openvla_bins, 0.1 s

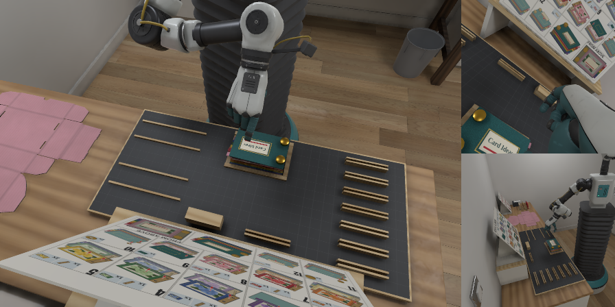R 53 -68 688, 2 53 85, -27 82 -50, 42, tips 15 8 117, 15 85 118, 6 44 74, -10 40 66, -21 39 60. Base. Camera 725, -3 -53 -85

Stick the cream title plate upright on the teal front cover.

done
